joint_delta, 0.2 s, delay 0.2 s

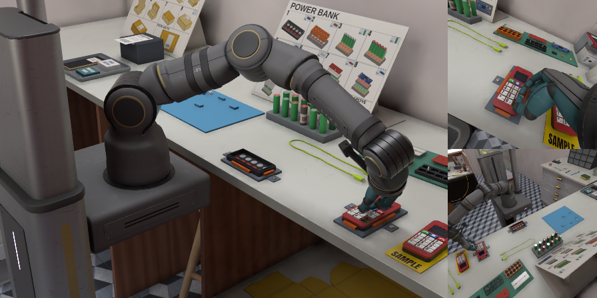R joints 43 59 -44 70 72 86 -83, 330 -389 35, -11 42 -90, 99 -6 -15, 0, tips 15 29 91, 16 46 92, 5 37 58. Torso joints 506. Base. Camera -500 -971 640, 57 70 -44, 78 -63 0

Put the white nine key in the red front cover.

R501509504502506490493500t500503498i500498498m500500501 B500500500
